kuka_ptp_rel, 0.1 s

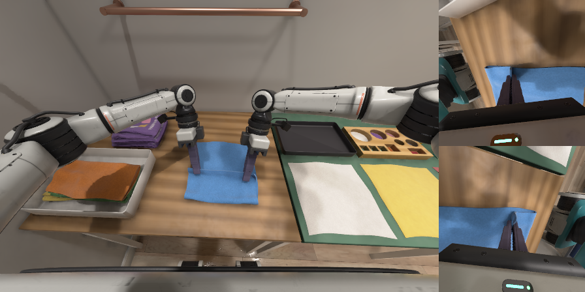R joints 90 26 -108 83 119 -81 -35, 400 -93 810, -43 14 -89, -90 3 44, 5. L joints 75 20 -83 72 100 -99 -38, 427 82 810, -44 -10 -89, 90 -3 -44, 3. Torso joints 313. Base. Head 0 50. Camera 147 0 1277, 64 0 -77, 0 -100 0

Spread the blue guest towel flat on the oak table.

R: GRIP(20.7)
L: GRIP(24.8)
